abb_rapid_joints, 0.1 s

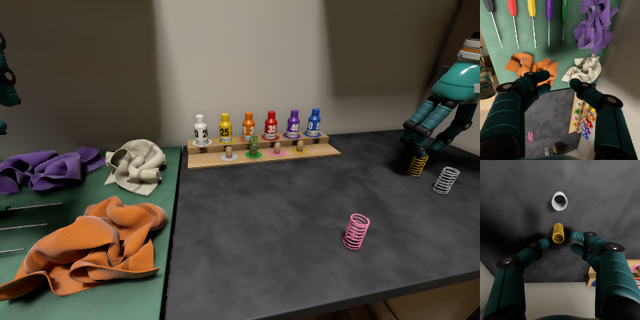R joints 57 96 -53 104 90 -64 -63, 456 -455 66, 12 1 -99, 1 100 1, 33, tips 0 -26 146, 12 25 146, -12 25 147. L joints 115 73 -89 132 -101 73 84, 444 160 182, 34 -2 -94, 94 -6 34, 30, tips 0 24 145, 12 -24 146, -12 -23 146. Torso joints 431. Base. Head -14 29. Camera 191 -22 233, 85 -22 -48, -25 -97 0
T_ROB_R: MoveAbsJ [57.2,95.7,-53.2,103.5,89.6,-64.3,-63.4], vmax, fine, tool0;
T_ROB_R: g_MoveTo 33.4;
T_ROB_R: Set_thumb [0.0,-25.8,145.9];
T_ROB_R: Set_index [11.5,24.6,146.4];
T_ROB_R: Set_middle [-11.5,24.9,146.7];
T_ROB_L: MoveAbsJ [115.1,73.4,-88.6,132.4,-101.3,73.3,83.6], vmax, fine, tool0;
T_ROB_L: g_MoveTo 29.8;
T_ROB_L: Set_thumb [0.0,23.7,145.3];
T_ROB_L: Set_index [11.5,-23.5,146.3];
T_ROB_L: Set_middle [-11.5,-22.9,146.2];
Set_torso [431.0];
Set_base [0.0,0.0,0.0];
Set_head [-14.2,28.6];

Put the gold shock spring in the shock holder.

T_ROB_R: MoveAbsJ [56.2,94.7,-53.7,102.9,88.4,-63.1,-63.2], vmax, fine, tool0;
T_ROB_R: g_MoveTo 32.9;
T_ROB_R: Set_thumb [0.0,-26.6,145.4];
T_ROB_R: Set_index [11.5,23.8,146.5];
T_ROB_R: Set_middle [-11.5,25.5,146.7];
T_ROB_L: g_MoveTo 29.6;
T_ROB_L: Set_thumb [0.0,23.6,145.4];
T_ROB_L: Set_index [11.5,-23.2,146.3];
T_ROB_L: Set_middle [-11.5,-22.8,146.2];
Set_base [0.1,-0.2,0.0];
